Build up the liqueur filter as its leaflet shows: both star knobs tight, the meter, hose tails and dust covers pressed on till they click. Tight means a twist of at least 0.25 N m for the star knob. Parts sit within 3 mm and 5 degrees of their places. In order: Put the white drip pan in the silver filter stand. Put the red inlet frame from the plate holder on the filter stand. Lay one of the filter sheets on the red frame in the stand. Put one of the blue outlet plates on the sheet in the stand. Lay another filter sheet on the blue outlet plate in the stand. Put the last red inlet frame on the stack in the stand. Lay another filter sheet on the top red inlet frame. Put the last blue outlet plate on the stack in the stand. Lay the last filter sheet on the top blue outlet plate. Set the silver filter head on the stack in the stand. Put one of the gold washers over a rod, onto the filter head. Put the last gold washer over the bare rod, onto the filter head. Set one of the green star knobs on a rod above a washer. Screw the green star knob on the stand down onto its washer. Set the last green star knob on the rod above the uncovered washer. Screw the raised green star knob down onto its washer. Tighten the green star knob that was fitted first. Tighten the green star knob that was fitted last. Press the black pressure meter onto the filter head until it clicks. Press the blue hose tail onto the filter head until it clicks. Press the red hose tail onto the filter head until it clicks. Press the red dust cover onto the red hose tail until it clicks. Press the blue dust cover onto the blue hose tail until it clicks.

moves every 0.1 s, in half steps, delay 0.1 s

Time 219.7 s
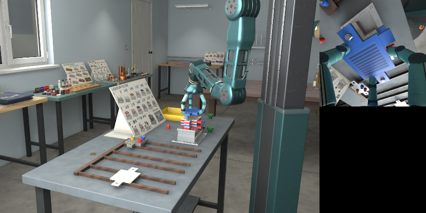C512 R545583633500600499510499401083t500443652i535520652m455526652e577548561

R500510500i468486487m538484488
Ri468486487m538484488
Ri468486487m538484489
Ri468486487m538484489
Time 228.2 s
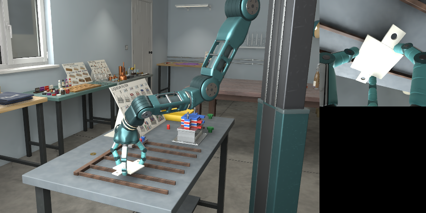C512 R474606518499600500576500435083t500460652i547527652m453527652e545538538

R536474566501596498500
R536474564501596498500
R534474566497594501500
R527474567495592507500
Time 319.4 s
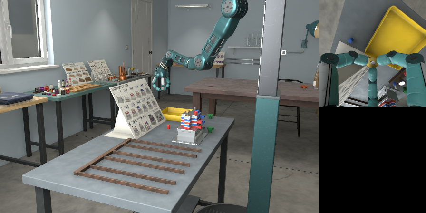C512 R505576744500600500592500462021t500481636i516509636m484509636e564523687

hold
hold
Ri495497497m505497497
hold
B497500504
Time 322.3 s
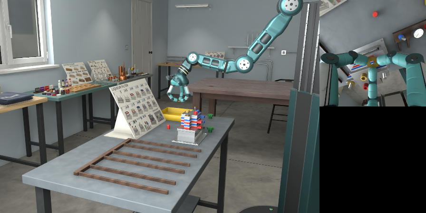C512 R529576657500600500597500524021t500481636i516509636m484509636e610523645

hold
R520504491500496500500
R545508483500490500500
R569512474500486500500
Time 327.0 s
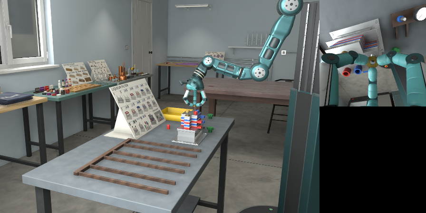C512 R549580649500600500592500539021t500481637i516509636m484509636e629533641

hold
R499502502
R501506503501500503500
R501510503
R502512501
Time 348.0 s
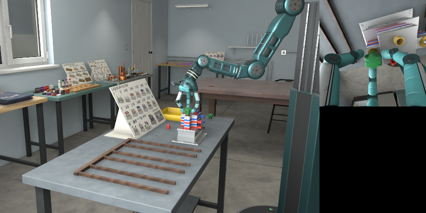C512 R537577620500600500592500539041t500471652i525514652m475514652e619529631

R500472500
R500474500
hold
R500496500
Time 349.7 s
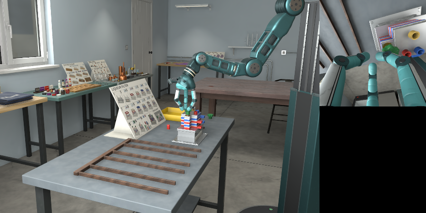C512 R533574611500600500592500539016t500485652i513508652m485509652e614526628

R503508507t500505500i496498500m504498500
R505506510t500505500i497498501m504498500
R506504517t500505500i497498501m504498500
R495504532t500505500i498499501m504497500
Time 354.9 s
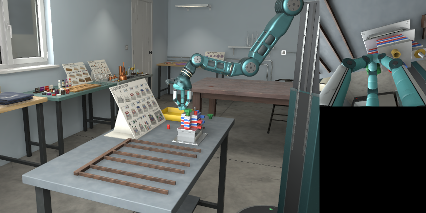C512 R533576627500600500592500540000t500494653i505503653m495503651e617528634

R562506486
R541504462
R523502446
R505502449
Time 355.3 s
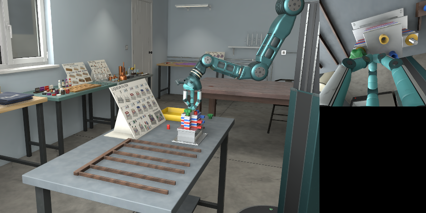C512 R544577625500600501592500540000t500495653i505503653m495503651e624531633

R492504467
R495500485
R505494496
R507482500
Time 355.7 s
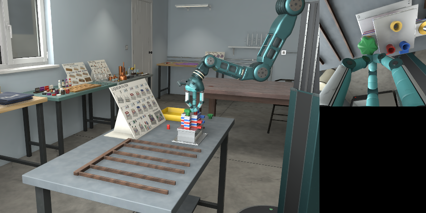C512 R545577617500600500592500540000t500494653i505503653m495503651e626532631

R504474500
R500480500
hold
R498500499
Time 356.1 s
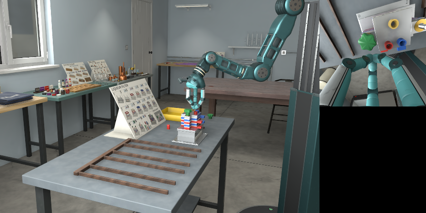C512 R546573617500600500592500540000t500494653i505503653m495503651e625532631

hold
R501498505500502500500t500526482i469482472m528484476
R509494524500506500500t500512490i482490484m515491487
R518494548500512500500t500481500i510506497m489507499
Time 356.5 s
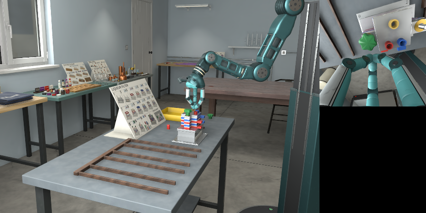C512 R545573618500600500592500540000t500494653i505503653m495503651e625532631

R528496578500520500500t500465500i527516500m474515501
R537500602500528500500t500468501m469518503
R541508614500530500500t500476500i526515502m474515503
R543516619501530498500
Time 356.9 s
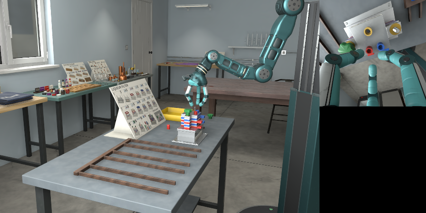C512 R552572636500600499597500524052t500462653i528516653m471517652e633534637

R541524618501532498500
R542528616501532498500t500499500
R540532615503530499500
R540536615503530499500
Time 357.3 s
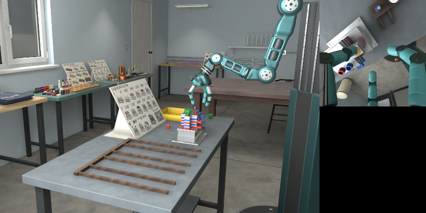C512 R561577661501600499600500501072t500455653i538522652m462522653e639536641

R540538615502530501500
R540538615502530501500
R541538614503530499500
R539538614503530499500
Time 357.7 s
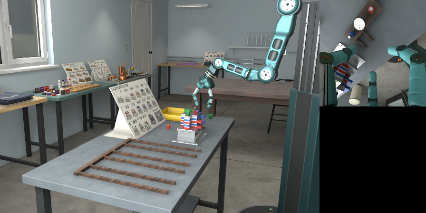C512 R569584682500600499598500481072t500456653i538522652m462522653e641536644

R539540614503530499500
R539538614503530499500
R540540615503530499500
R539538614502530501500
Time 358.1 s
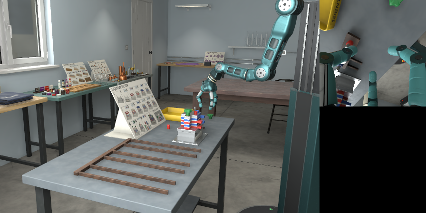C512 R578594709500600499591499458072t500456653i538522652m462522653e638533655

R536534603502528501500
R533530592503524499500
R523524570503518499500
R514514546503512499500
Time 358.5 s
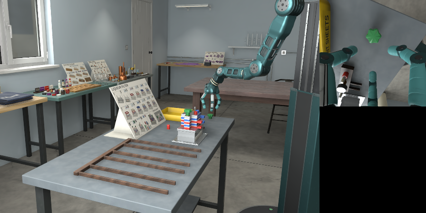C512 R585600728500600499582499442072t500456653i538522652m462522653e636529665

R505506522
R500502507500502500500
R500500500
hold
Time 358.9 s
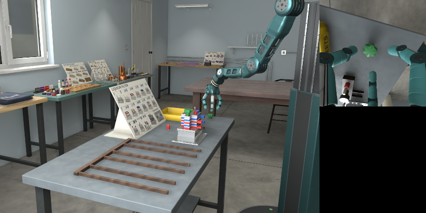C512 R587602735500600499578499438072t500456653i538522652m462522653e634526670

R498504499t500503500i498499500m503498500
R495524501500504500500t500509500i493496500m508496500
R491544504500508500500t500512500i490494500m511494500
R491550504502508501500t500513500i490494500m511494500
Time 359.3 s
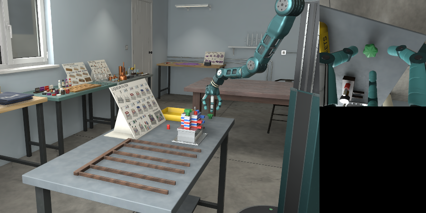C512 R587606735500600499577499436063t500461653i535520652m466520653e633525672

R495546501t500513500i490494500m511494500
R498528499t500513500i490494500m511494500
R500508500500500500500t500513500i490494500m511494500
R501500498t500513500i490494500m511493500
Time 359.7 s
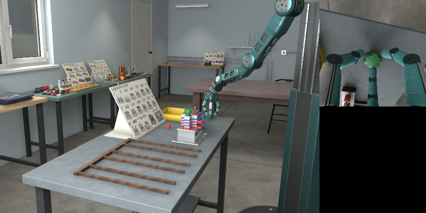C512 R586613735500600500575500434037t500475653i524514652m477513653e630522676

R501500498t500505497i494497497m507496496
Rt500514491i482490489m519489488
Rt500523485i471483480m530483478
Rt500525485i469482479m532482477
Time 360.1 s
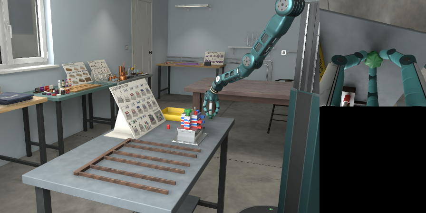C512 R586614735500600500575500434029t500479652i521512652m480511653e630522676

Rm531482479
Rt500524487i470483481
hold
hold
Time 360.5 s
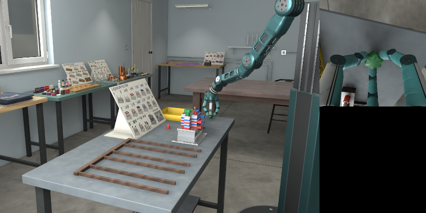C512 R586614735500600500575500434028t500480652i521512652m481511652e630522676

R496474495500496500500
R491448483500488500500
R480438448501464498500
R467442415500442500500
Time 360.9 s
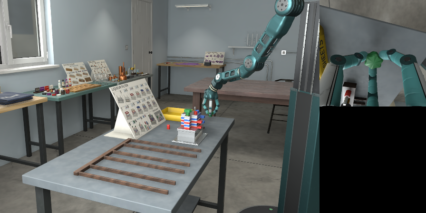C512 R584607733500600500579500439028t500480652i521512652m481511652e633527668

R460444396500428500500
R454442393498422499500
R453442392498420499500
R453442392497422501500
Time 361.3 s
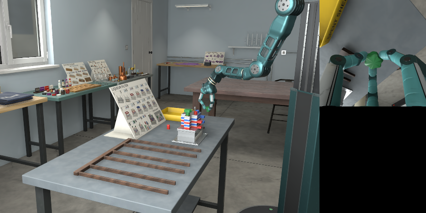C512 R576594712500600501599500487028t500480652i521512652m481511652e636531658

R454442391497422501500
R454442391497422501500
R453444388498420499500
R451448387498420499500
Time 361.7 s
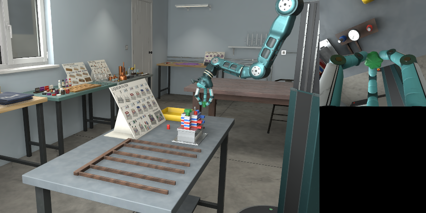C512 R566582689500600501591500542028t500480652i521512652m481511652e632532653

R450452386497418498500
R450460386497416498500
R450474389497418501500
R454488393497424501500
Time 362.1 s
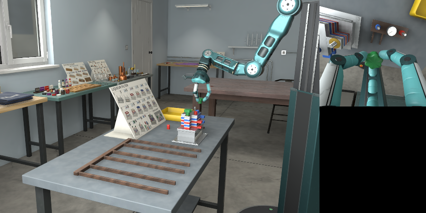C512 R557574668501600501558499582027t500480652i521512652m481511652e624529651

R464498416498440499500
R473504440498456499500
R486504468497476501500
hold
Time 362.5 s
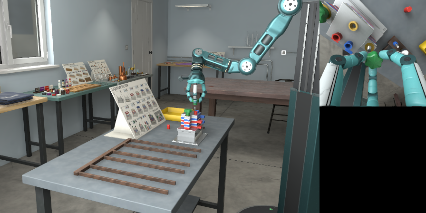C512 R550573650500600501516499599027t500480652i521512652m481511652e614525648

hold
R502500501
hold
hold
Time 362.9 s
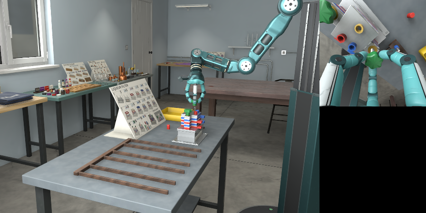C512 R549573649500600500513500599027t500480652i521512652m481511652e614525647

R501502498
R503506499
R503510499
R503512499
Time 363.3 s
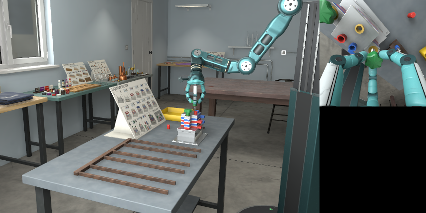C512 R549574649500600500513500599027t500480652i521512652m481511652e614525647

R503512499500498500500
R501512498
R500512500
R502512501
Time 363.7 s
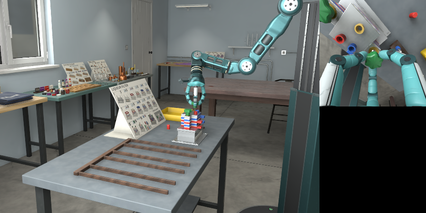C512 R550576648500600500512500599027t500480652i521512652m481511652e615526647

R502512501
R502512501t500523488i470483480m531484479
R502498501i470483480m531484479
Ri470483480m530484480
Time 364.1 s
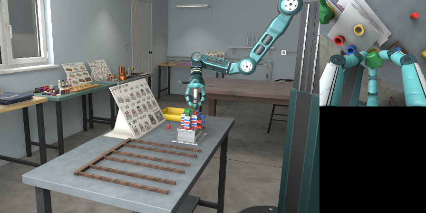C512 R549578648499600500512500599027t500480652i521512652m481511652e615525647

Rm530484480
Ri470483480m531484479
Ri470483480m531484479
Ri470483480m530484479
